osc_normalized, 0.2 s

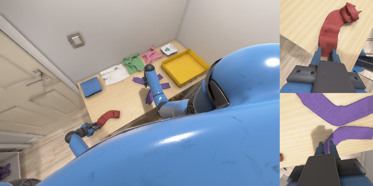R 501 -301 111, 0 0 -100, 0 -100 0, 22. L 382 231 21, 27 -50 -82, -88 -48 1, 34. Base. Camera 87 -27 940, 40 -19 -89, -43 -90 0

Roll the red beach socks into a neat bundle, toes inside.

[0.000, 0.000, 0.000, 0.000, 0.000, 0.000, 0.53, 0.004, -0.008, 0.042, 0.000, 0.000, 0.000, 0.29, 0.000, 0.000, 0.000]
